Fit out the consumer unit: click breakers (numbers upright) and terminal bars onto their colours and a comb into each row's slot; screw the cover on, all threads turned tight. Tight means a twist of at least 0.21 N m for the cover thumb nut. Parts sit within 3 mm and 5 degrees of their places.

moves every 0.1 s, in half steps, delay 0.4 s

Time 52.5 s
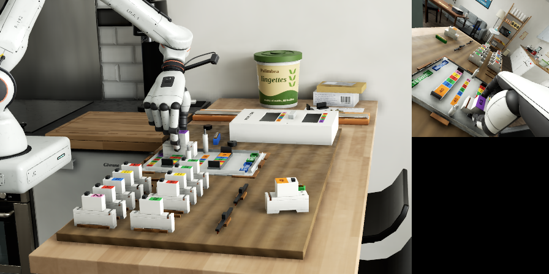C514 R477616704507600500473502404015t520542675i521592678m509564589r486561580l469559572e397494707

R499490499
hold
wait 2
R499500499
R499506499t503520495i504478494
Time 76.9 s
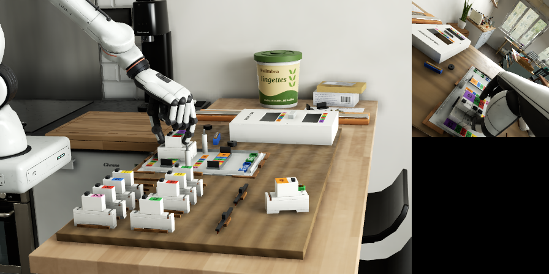C514 R474610693499600502597501474028t521533676i522600677m509564589r486561580l469559573e359483692

R515494389m500499507r500500503
R514500385497500500500r500500503
R511502387i500500501l501500502
R511502387r500500503l501500502
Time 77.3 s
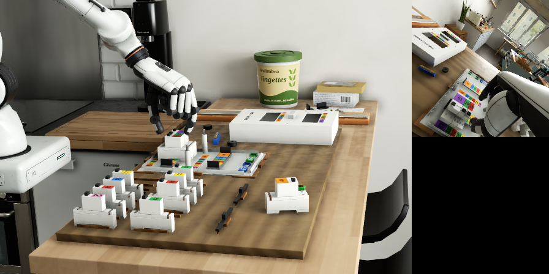C514 R475602683500600502597501474033t521529676i522605677m509562599r486558587l469556579e355483692

R511504387r500500503
R511504387r500500503
R511504390496498498500
R509502406
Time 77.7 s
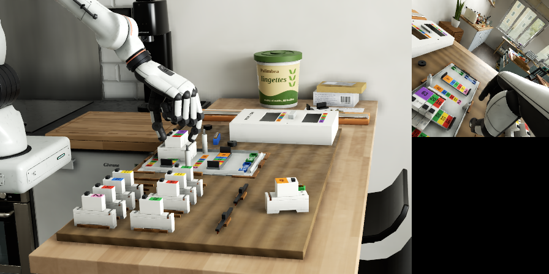C514 R478601662500600502597501474033t521529676i522605678m509561605r486558590l469556583e361483691

R506502427
R503500456
hold
hold
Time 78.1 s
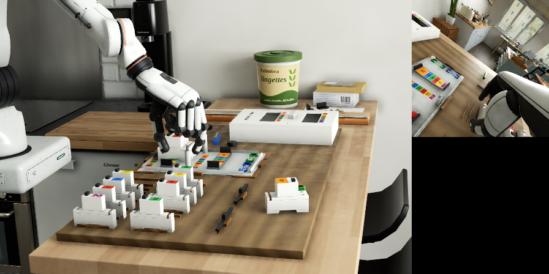C514 R481602637500600502597500475033t521529676i522605678m509561605r486557593l470556585e371484684

hold
hold
hold
hold
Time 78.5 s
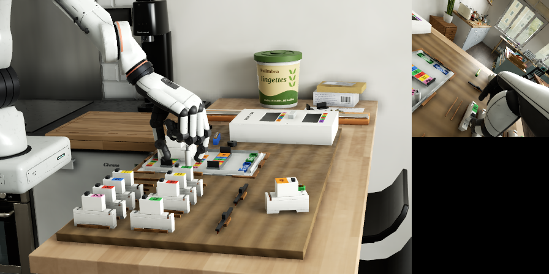C514 R482602626500600501597500476033t521529676i522605678m509561605r486558593l470556585e376486679

R500498503
hold
R499498501
hold
hold
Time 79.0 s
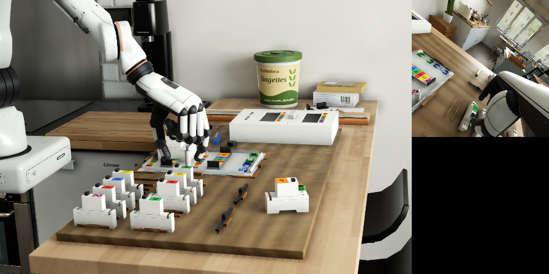C514 R482602627500600500597500475033t521529676i522605678m509561605r486558593l470556585e375486680

R497518500
R494536500
R494542500
R497534500
R497520500
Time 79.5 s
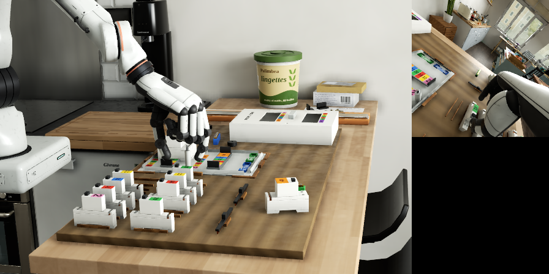C514 R482603627501600500597500475033t521529676i522605678m509561605r486558593l470556585e375486680

hold
hold
Rt501502501i500497500
Rt501504501i500494500
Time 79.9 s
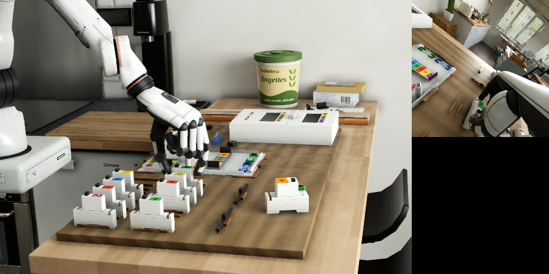C514 R481611627500600500597500475033t521529676i522605678m509561605r486558593l470556585e379487677

Rt500505500
Rt500506500i500494500
Rt500506500i500499500
hold
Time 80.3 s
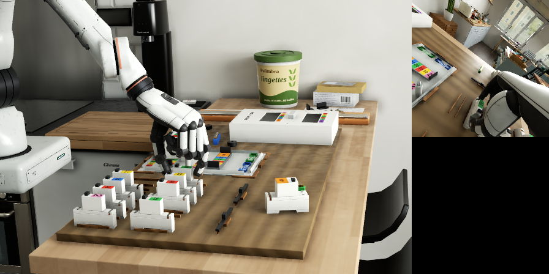C514 R481611627500600500597500475032t521530677i522604678m509561605r486558593l470556585e379487677

Rt500504499i500494499
Rt500511497i501484497m500500497r500500497l500500497
Rt501518495i502476494m500499495r500500496l501500496
Rt502522494i503476493r500500496l501501496
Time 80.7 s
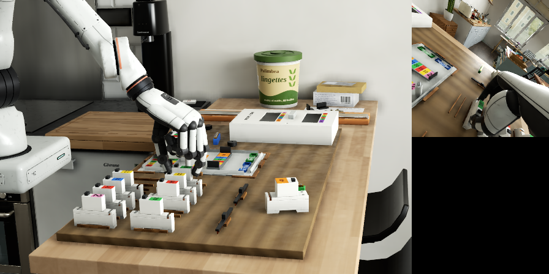C514 R481611627500600500597500475024t521536677i522600679m509561605r486558593l470556585e379487677

Rt502524494i503476494m500500495r500500496l501501496
Rm500500495r500500496l501501496
Rr500501496
Rm500500496r500501496l500501497
